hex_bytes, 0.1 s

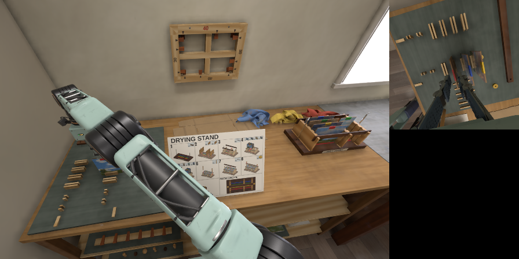R -417 566 483, 0 100 0, -16 0 99, 20. Base. Camera 746, 0 67 75, 100 0 0

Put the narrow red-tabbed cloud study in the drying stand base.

8037FD87681D802801DAE800800800
